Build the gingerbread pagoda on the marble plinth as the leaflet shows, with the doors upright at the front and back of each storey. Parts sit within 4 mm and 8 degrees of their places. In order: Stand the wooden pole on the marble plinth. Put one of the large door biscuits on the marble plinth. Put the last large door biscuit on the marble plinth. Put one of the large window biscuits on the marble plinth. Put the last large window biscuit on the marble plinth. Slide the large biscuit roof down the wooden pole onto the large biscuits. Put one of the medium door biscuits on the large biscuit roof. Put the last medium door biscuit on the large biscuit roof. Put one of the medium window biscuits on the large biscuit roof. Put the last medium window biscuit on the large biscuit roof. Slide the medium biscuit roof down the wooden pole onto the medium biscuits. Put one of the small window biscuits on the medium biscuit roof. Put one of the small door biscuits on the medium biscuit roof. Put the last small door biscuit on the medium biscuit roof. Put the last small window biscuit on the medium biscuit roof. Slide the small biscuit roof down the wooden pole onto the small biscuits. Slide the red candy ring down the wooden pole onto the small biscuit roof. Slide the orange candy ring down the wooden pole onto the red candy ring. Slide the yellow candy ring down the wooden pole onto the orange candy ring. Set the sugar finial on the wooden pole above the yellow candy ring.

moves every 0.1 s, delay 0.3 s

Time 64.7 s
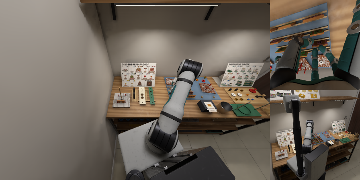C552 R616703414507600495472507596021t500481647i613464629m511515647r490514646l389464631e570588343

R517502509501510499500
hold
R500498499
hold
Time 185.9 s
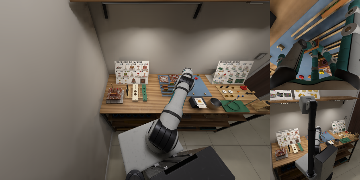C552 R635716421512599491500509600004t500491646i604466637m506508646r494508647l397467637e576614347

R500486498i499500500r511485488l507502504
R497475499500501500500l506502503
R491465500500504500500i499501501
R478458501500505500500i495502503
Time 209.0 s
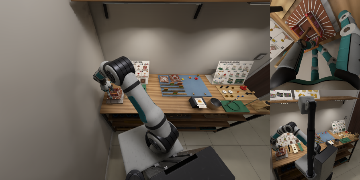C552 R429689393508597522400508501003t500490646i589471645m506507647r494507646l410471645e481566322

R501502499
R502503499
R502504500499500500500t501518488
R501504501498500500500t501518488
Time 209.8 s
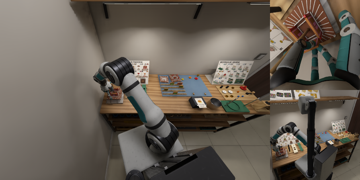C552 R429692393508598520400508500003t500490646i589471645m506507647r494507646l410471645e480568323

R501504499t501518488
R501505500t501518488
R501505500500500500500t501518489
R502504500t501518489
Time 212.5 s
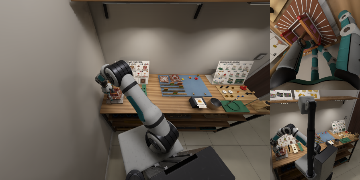C552 R429700394508598516400508500008t500488647i589471645m508509648r493509647l410471645e479573327

Rt500495501i513496492r497505501l487495492
Rt500499501i516495490m501503500l487496491
Ri512496492l489496492
Ri509497493l491497493
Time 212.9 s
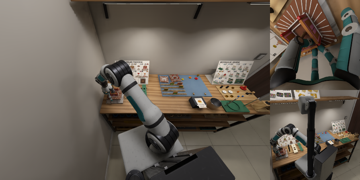C552 R429700394508598516400508500018t500482646i596469641m510513647r490513646l403469641e479573327

Rl494498495
Ri502499498
Ri502499498
R501491500
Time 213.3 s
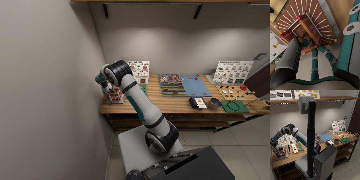C552 R429700394508598516400508500020t500482647i611464631m511515647r490514647l388464630e479573326

R500478499
R499466497499503500500l499500499
R497459495499507500500
R507456489499510501500
R525456481499512501500
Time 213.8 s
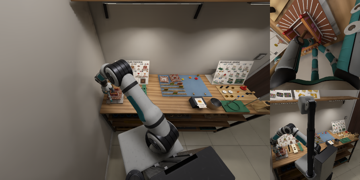C552 R428694394508598516400508501020t500482647i613463629m511515647r490514647l388464630e480569324

R546462478499513500500l498499498
R557472480499513500500
R564484489499514500500
R566493499499515499500l500500499
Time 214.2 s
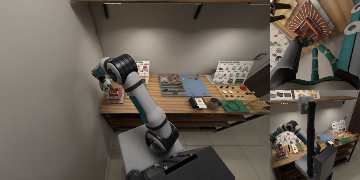C552 R434676388509599513402507516020t500482647i613463629m511515647r490514647l389464631e490556316

R567501508499516499500
R566506514499517499500l500500499
R566509518499518500500l498499498
R564510521500518500500l498499498
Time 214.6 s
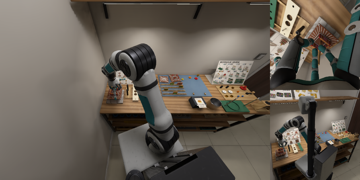C552 R457670385511599511406507533020t500482647i613463629m511515647r490514647l387463629e500548312

R564511523500517499500
R563512524500517499500l496499496
R562512524500517499500l496499496
R562511524500517499500
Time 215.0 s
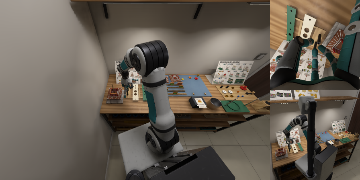C552 R487674393513599506419507559020t500482647i613463629m511515647r490514647l390464632e511547318

R562510525500517500500
R562510526500517500500l497499498
R560510526501516499500
R558510525501515499500
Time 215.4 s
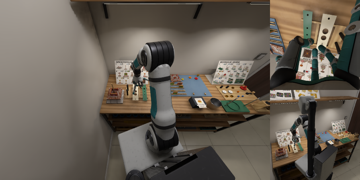C552 R510679402515599502434508575020t500482647i613463629m511515647r490514647l390464632e518551325

R555510524500514500500
R553510524500514500500
R550510523500513499500
R548510521501512499500
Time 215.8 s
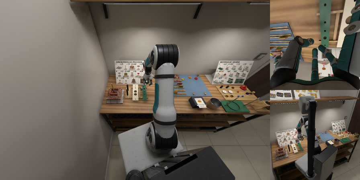C552 R539684414514599498456508590020t500482647i613463629m511515647r490514647l388464630e531560337

R545510520501511500500
R544509519500510500500
R542509519500510499500
R541509519501509499500
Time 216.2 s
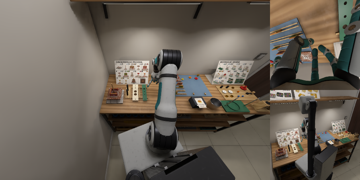C553 R560689424514599495474508596020t500482647i613463629m511515647r490514647l388464629e540571344

R539508518501509500500
R538507516500508500500
R535507515500508500500
R532507514501507499500
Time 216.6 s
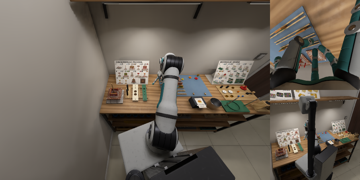C553 R577693433513599493488509599020t500482647i613463629m511515647r490514647l388464629e549584350

R522505510501505499500
R509502503
R501499499
hold
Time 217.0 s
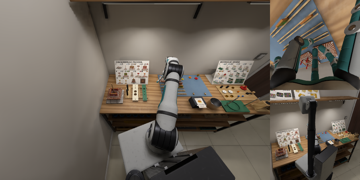C553 R592697439512599491499509600020t500482647i613463629m511515647r490514647l388464629e555599354

hold
hold
R499499499
R498499499
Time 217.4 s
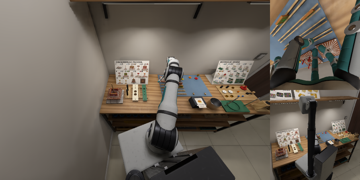C553 R593697440512599492500509600020t500482647i613463629m511515647r490514647l388464629e556599354

hold
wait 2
B499497500
B497488500
B495475500
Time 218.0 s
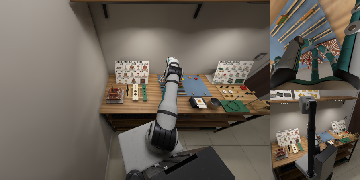C553 R593697440512599492500509600020t500482647i613463629m511515647r490514647l388464629e555600354

B492464500
B490456500
B489451501
B489449501
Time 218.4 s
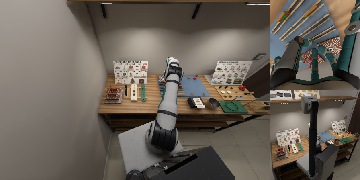C552 R594697440512599492500508600020t500482647i613463629m511515647r490514647l388464629e557599354

B489450500
B490455500
B492464500
B494475500
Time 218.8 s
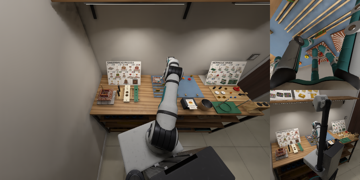C553 R593697440512599492500509600020t500482647i613463629m511515647r490514647l388464629e555599354

B497487500
hold
hold
hold
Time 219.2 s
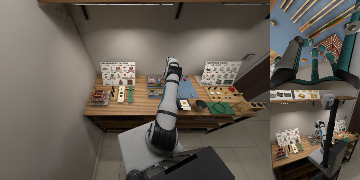C553 R591697440512599492500508600020t500482647i613463629m511515647r490514647l388464629e554599354

hold
hold
hold
hold
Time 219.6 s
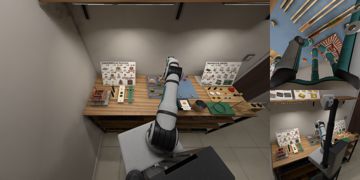C553 R593697440512599491500509600020t500482647i613463629m511515647r490514647l388464629e556599354

R499497499
R499487498
R500477498
R501475498
R502485497
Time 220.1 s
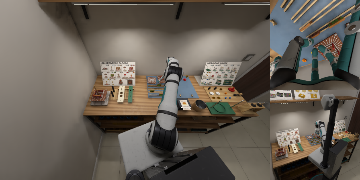C553 R593697440512599491500509600020t500482647i613463629m511515647r490514647l388464629e555598354

R502512497
R501537497
R499543498
R498531500
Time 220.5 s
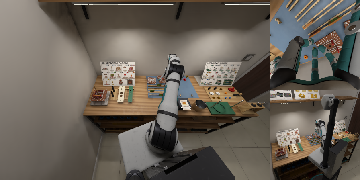C552 R593689440512599492500508600020t500482647i613463629m511515647r490514647l388464629e555595353

R498515499
R499504498
hold
hold
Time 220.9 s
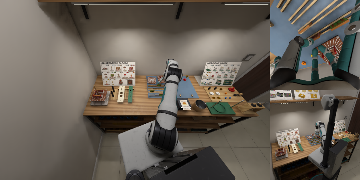C553 R593705439512599491500509600020t500482647i613463629m511515647r490514647l388464629e556604355

R499510499
R499521499
R499525499
R500519500
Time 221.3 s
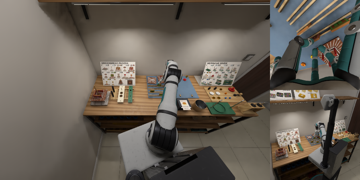C553 R593706439512599492500508600020t500482647i613463629m511515647r490514647l388464629e556605355

R500511499
hold
hold
hold
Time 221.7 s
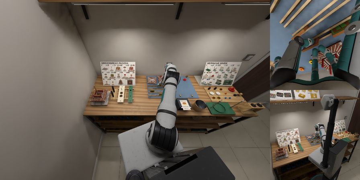C553 R593715439512599491500509600020t500482647i613463629m511515647r490514647l388464629e556612356

R499499498
hold
Rt500504500m498497500r502497500
Rt500506500m497496500r503496500
Rm497496500r503496500
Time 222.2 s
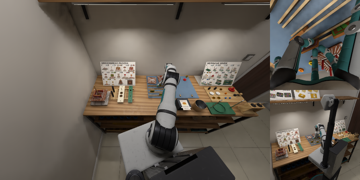C553 R593716439512599492500509600020t500482647i613463629m511515647r490514647l388464629e556612356

Rt500506500m497495500r503495500
Rt500506500m497495500r503495500
Rt500506500m497495500r504495500
Rt500505497m497496497r503496497
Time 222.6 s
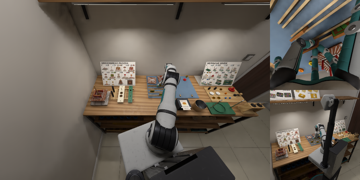C553 R593716439512599492500509600012t500487647i613463629m508512647r492511647l388464629e556612356

Rt500512491i497501502m493491492r507491492l504501504
Rt500519486i494502505m490486488r510486488l506502505
Rt500520486i494502505m489486488r511486488l506502505
Rt500519487i494502505m490486489l506502505
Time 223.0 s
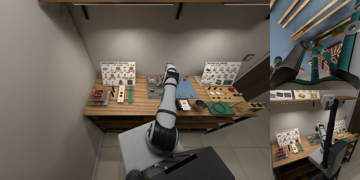C553 R593716439512599492500508600006t500490648i613463629m507509648r493509648l388464629e556612356

Ri494502505l506502505
Ri494502505r510486489l506502504
Ri494502504l506502504
Ri494502504l506502504
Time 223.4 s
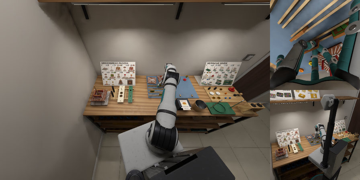C553 R593716439512599492500509600004t500491646i606465635m506508646r494508646l394466635e556612356

R499494499i494502504l507502504
R499485499i494502503l506502504
R496473498500502500500
R491463497501506500500l503501502
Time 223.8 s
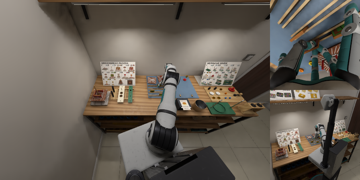C553 R593716439512599492500509600004t500491646i599468640m506508646r494508646l401468640e556612356

R479458494502510500500i496501502l501500500
R461458490502513501500
R447463487502515502500
R440471486502515502500i498501501l502501501
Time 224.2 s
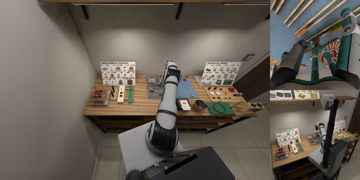C553 R591704439512599492506507600004t500491646i593470643m506508646r494508646l407470644e554598354

R437478485502514502500
R435483485502514502500
R435486485501514502500
R435489485501514502500
